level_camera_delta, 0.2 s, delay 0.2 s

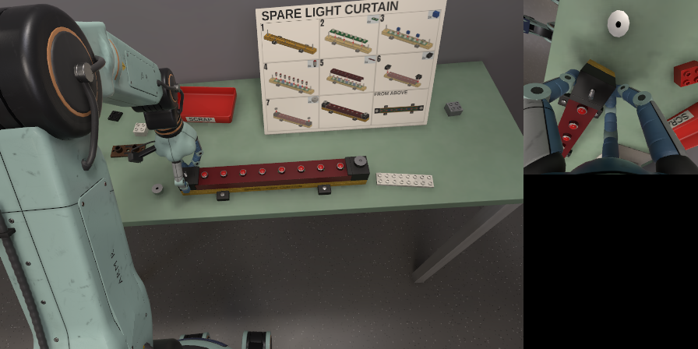R -226 679 447, 0 100 -1, -3 1 100, 29, tips 0 -56 147, 5 3 147, -5 3 147. Base. Camera 722, -6 85 53, 100 7 0

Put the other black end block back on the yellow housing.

R500500500500500500514t500486498i504502500m496502500 B500500500
